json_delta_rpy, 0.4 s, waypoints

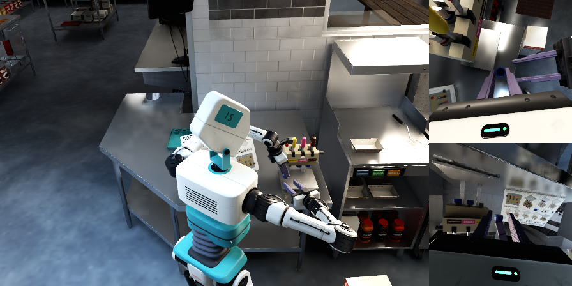R 446 -158 129, 53 83 -18, -85 53 0, 47. L 473 -112 162, 32 -20 -93, -54 -84 0, 29. Base. Camera -924 -775 1397, 64 52 -56, 61 -79 -4

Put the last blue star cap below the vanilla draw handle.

{"right": {"position": {"x": 0.4, "y": 0.4, "z": -0.2}}, "left": {"position": {"x": 1.3, "y": -0.6, "z": -13.0}, "grip": 0.00}, "base": {"forward": 0.1, "left": 0.0, "turn_left": 0.0}}
